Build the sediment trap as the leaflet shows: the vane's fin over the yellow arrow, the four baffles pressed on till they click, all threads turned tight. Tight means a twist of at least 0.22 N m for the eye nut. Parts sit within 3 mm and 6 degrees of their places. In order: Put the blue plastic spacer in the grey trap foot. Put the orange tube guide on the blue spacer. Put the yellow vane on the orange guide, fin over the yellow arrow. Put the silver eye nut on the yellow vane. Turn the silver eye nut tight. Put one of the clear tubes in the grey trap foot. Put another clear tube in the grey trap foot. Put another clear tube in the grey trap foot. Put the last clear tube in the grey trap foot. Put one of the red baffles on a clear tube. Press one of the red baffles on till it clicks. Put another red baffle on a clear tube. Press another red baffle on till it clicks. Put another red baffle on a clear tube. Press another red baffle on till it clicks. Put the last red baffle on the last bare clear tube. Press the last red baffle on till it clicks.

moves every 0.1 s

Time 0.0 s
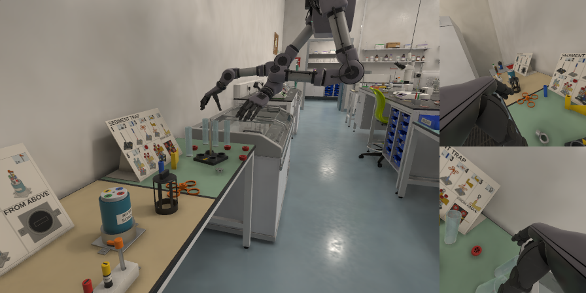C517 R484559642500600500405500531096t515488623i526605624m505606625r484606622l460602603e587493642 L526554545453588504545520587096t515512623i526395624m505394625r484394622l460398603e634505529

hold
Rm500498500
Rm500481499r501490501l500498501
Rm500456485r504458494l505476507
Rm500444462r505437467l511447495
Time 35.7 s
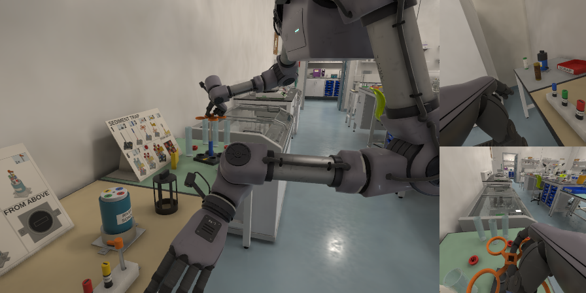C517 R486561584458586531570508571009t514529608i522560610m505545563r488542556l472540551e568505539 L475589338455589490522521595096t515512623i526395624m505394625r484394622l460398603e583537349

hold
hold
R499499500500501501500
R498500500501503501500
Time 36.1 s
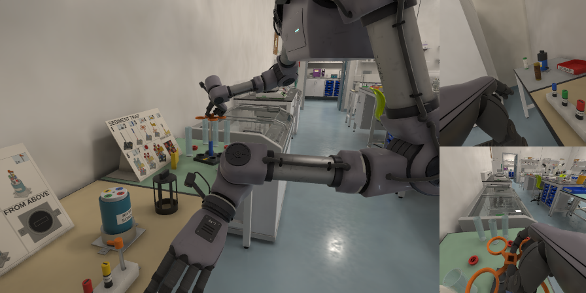C517 R486561584458585531570508571009t515528608i522560610m505545563r488543556l472540551e568506539 L475589338455589490522521595096t515512623i526395624m505394625r484394622l460398603e583537349

R498503499501504500500
R499506499501504500500
R500509500
R500511500
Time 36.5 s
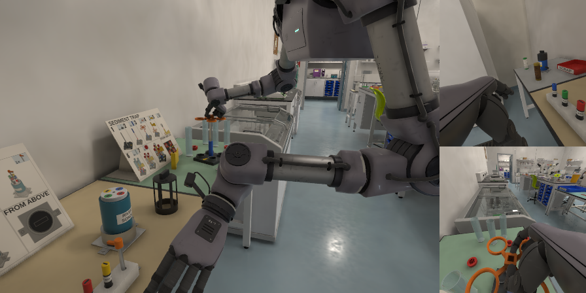C517 R486563584460585534573508568009t515528608i522560610m505545563r488543556l472540551e566512535 L475589338455589490522521595096t515512623i526395624m505394625r484394622l460398603e583537349

R500512500
R500512499
R500508500
hold
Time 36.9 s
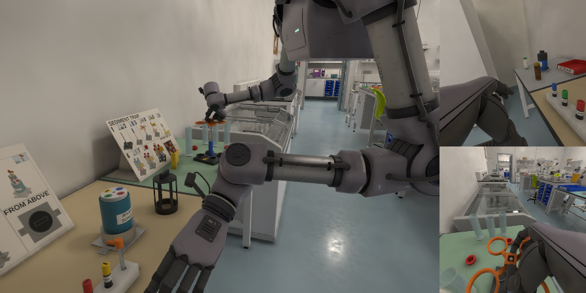C517 R486568584460585534573508568009t515528608i522560610m505545563r488543556l472540551e565517531 L475589338455589490522521595096t515512623i526395624m505394625r484394622l460398603e583537349

hold
R500499500
R500501500
R500512500
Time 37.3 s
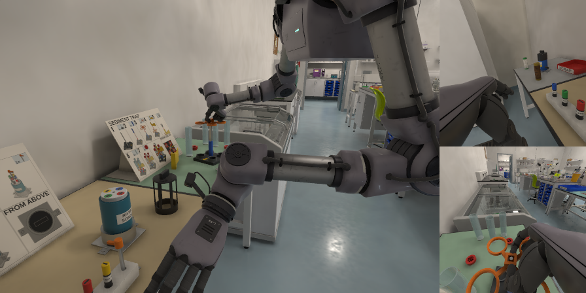C517 R486568584460585534573508568009t515528608i522560610m505545563r488543556l472540551e565517531 L475589338455589490522521595096t515512623i526395624m505394625r484394622l460398603e583537349

R500526500
R500538500
R500542500
R500538499
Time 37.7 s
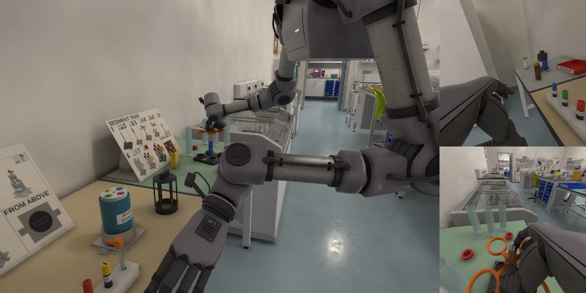C517 R486581584460585534573508568009t515528608i522559610m505545563r488543556l472540551e562525522 L475589337455589490522521595096t515512623i526395624m505394625r484394622l460398603e583537349

R500531499500499500500
R500521500500498500500
R500513500500497501500
R500506500
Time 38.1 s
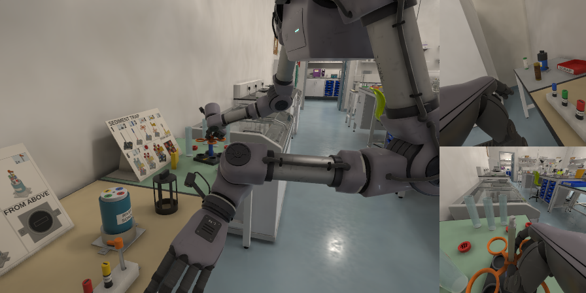C517 R486591584459585533571508570009t515528608i522560610m505545563r488543556l472540551e559529517 L475589338455589490522521595096t515512623i526395624m505394625r484394622l460398603e583537349

hold
hold
R500501500t502507498i500493496
Rt501502500i500497499
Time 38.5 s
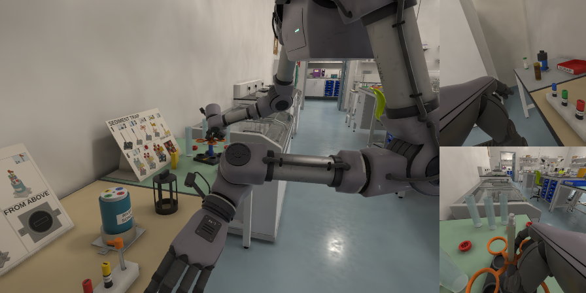C517 R486592584458585533571508570009t515528608i522560610m505545563r488543556l472540551e559530517 L475589338455589490522521595096t515512623i526395624m505394625r484394622l460398603e583537349

R500502500t500499500i500501500
hold
Rt500499500i500501500
Rt500499500i500501500
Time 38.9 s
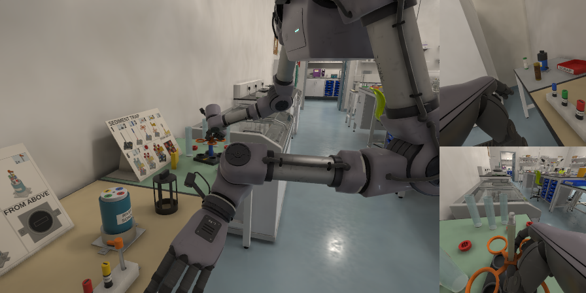C517 R486592584458585533571508570011t515527608i522561610m505545563r488543556l472540551e559530517 L475589338455589490522521595096t515512623i526395624m505394625r484394622l460398603e583537349

R500500500t500497500i500503500
Rt500493500i501509500m500499503r500499503l500499503
Rt500493500i501509499m500500506r500499505l501498505
Rt500497500m500500506r500499505l501498506
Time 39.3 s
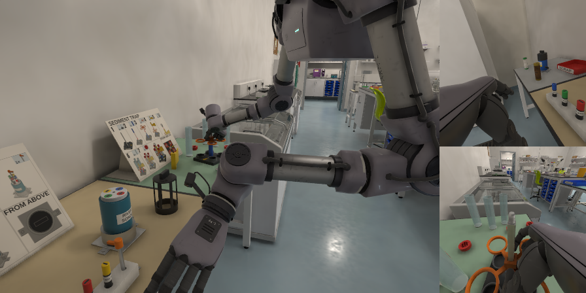C517 R486592584458585533571508570022t515520608i523570610m505544567r488542560l473538554e559530517 L475589338455589490522521595096t515512623i526395624m505394625r484394622l460398603e583537349

Rt500501500i500502499m500500506r500499505l500499505
R503494498t500503500m500499505r500499504l500500504
R507485495t501500500i500501500m500499504r500498504
R508481490499498499500t500498500i500503500m500500503
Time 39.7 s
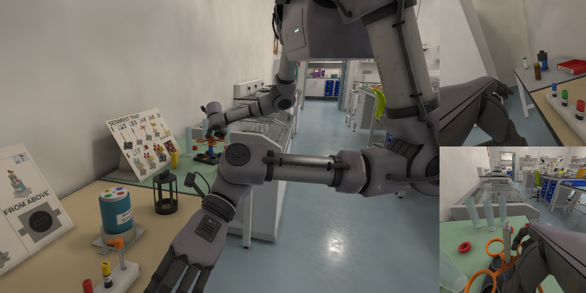C517 R488588583458585533571508570021t516521608i523571609m505543573r489540565l473538559e562528518 L475589338455589490522521595096t515512623i526395624m505394625r484394622l460398603e583537349

R505484485497494497500
R497491475496490496500m500500501r500500501
R487499465495486495500
R476505461495484494500
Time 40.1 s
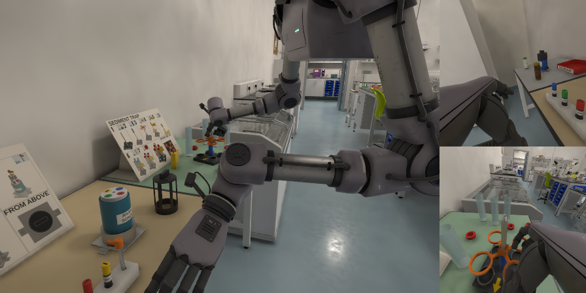C517 R485586571459589521559508580024t515520608i523574609m505544574r489540566l473538559e568527519 L475589338455589490522521595096t515512623i526395624m505394625r484394622l460398603e583537349

R467508463495484493500
R460509471496485493500
R456508476497485492500
R452507480498485492500
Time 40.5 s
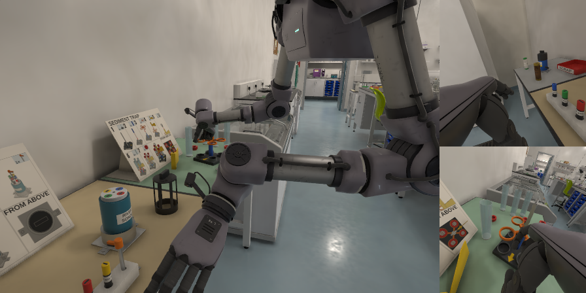C517 R469589559466594508542507591024t515520608i523574609m505544574r489540566l473538559e555535507 L475589338455589490522522595096t515512623i526395624m505394625r484394622l460398603e583537349

R450506483499485492500
R451505484500487493500
R455505485501489493500
R464508488501491494500
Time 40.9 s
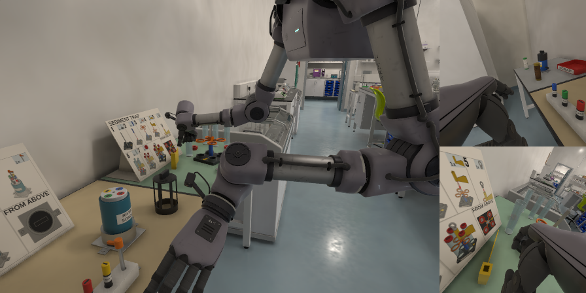C517 R449592552476597502525504597024t515520608i523574609m505544574r489540566l473538559e534537498 L475589338455589490522522595096t515512623i526395624m505394625r484394622l460398603e583537349

R475510491501492495500
R486508495501495497500
R494504498
hold
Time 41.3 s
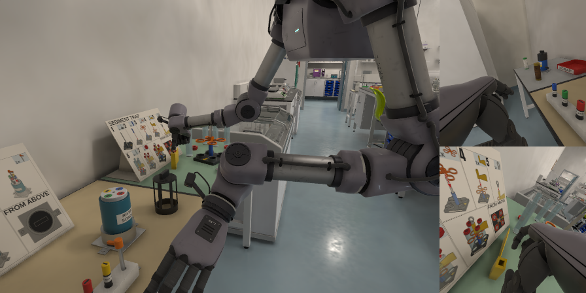C517 R444595550480598502520502598024t515520608i523574609m505544574r489540566l473538559e525536494 L475589338455589490522521595096t515512623i526395624m505394625r484394622l460398603e583537349

R500501500
hold
hold
hold
R498508500500499500500
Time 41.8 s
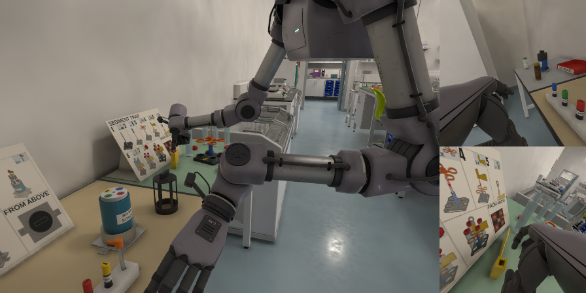C517 R444595550479598502520502598024t515520608i523574609m505544574r489540566l473538559e525536494 L475589338455589490522521595096t515512623i526395624m505394625r484394622l460398603e583537349

R496517499t500503500i500498500
R495523499t500506500i499495500
R495524499
R496519500i499495500
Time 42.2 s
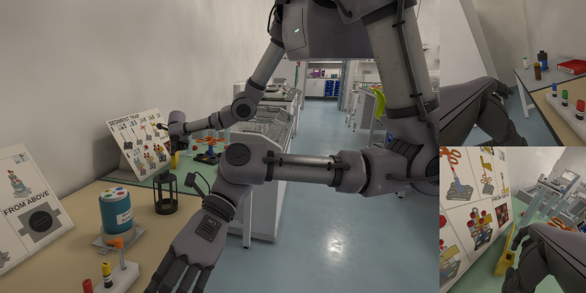C517 R442603550479598502519502598017t515524608i523570609m505544574r489540566l473538559e520534492 L475589338455589490522521595096t515512623i526395624m505394625r484394622l460398603e583537349

R497511500t500501500i499495500
R499506500i499495500
Rt500501500i499495500
Rt500503500i499495500
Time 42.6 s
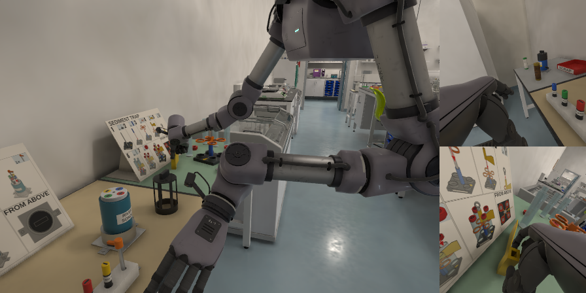C517 R441607550479598502519502598013t515526609i522564610m505544574r489540566l473538559e517533491 L475589338455589490522521595096t515512623i526395624m505394625r484394622l460398603e583537349

Rt500504500i500501500
Rt500504500
Rt500500499i500498499
Rt501503498i500492498m500500498r500500498l500500499
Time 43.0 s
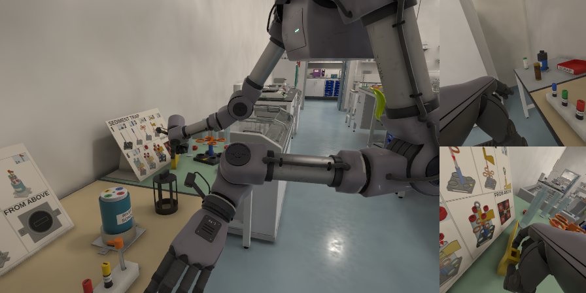C517 R442607550479598502519502598010t515529609i522564609m505544574r489540566l473538559e518533491 L475589338455589490522521595096t515512623i526395624m505394625r484394622l460398603e583537349

Rt501507497i499489496m500500497r500500497l500500497
Rt501509497i499491496m500500497
Rt501511496i499491496m500500497r500500497
Rm500500497r500500497l500500498
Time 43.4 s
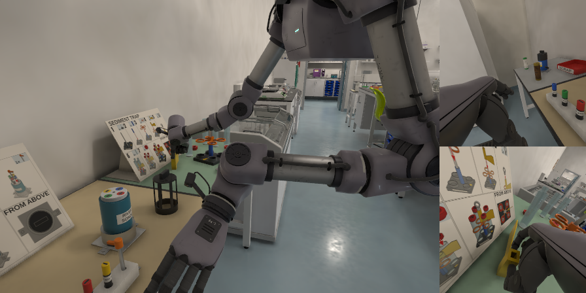C517 R442607550479598502519502598008t515529608i522560609m505544571r489540563l473538556e518533491 L475589338455589490522521595096t515512623i526395624m505394625r484394622l460398603e583537349

Rm500500497l500500498
R500500500500499500500m500500497r500500497l500500498
Ri499490495m500500497l500501498
Rm500500497r500501497l500501498
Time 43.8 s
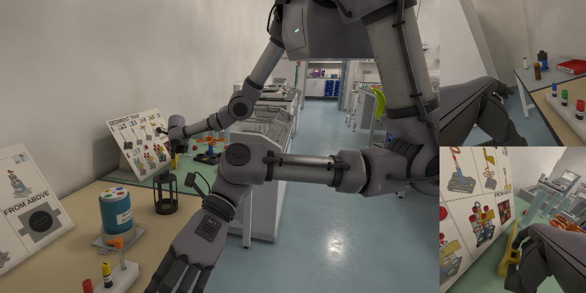C517 R442607550479598502518502598008t515529608i522560609m505544567r489540559l473538554e518533491 L475589338455589490522521595096t515512623i526395624m505394625r484394622l460398603e583537349

R500498500
R500492500500498500500m500500497r500501498l500501498
R501484500500494500500
R503477499500489500500
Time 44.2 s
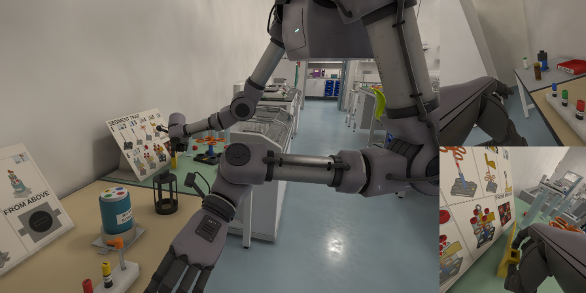C517 R442603549479598501514502599008t514529608i522561610m505544564r488541557l472539552e521535492 L475589337455589490522521595096t515512623i526395624m505394625r484394622l460398603e583537349

R506473497500484500500m500501499r500501499l500501499
R509471494500481500500
R509470492500481500500
R509468492500481500500
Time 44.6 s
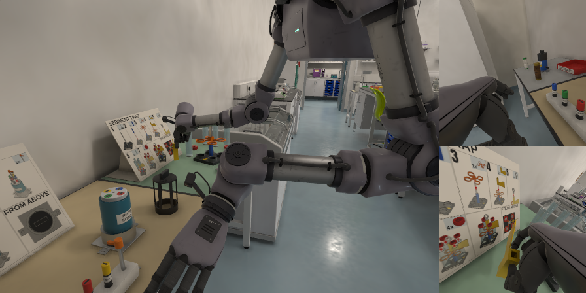C517 R445592547480598496490502599008t514529608i522561610m505545563r488542556l472540551e535538497 L475589338455589490522521595096t515512623i526395624m505394625r484394622l460398603e583537349

R508468492500480500500
R507469492499480500500
R507470493499480500500
R507471494499481500500
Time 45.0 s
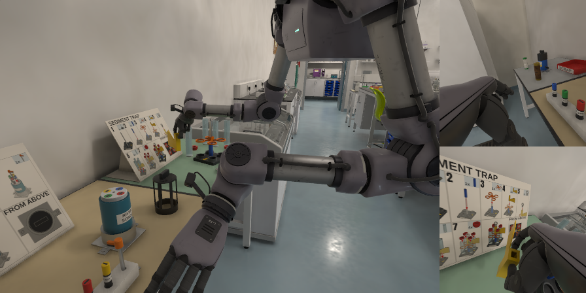C517 R448579543481598491462502593008t514529608i522561610m505545563r488542556l472540551e547536505 L475589338455589490522521595096t515512623i526395624m505394625r484394622l460398603e583537349

R508471495499481500500
R510468493499480500500
R511467492499481500500
R512467490499484500500
